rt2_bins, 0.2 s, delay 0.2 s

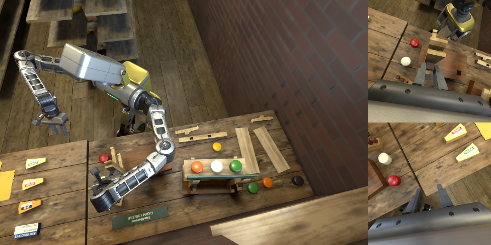R 412 -138 193, 39 20 -90, 46 -89 1, 38. L 430 276 276, -37 -44 -82, -76 65 0, 19. Base. Camera 401 596 1119, -39 -20 -90, -52 85 4

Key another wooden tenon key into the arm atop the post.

0 128 128 128 128 128 128 167 126 126 126 128 128 128 255 128 128 128
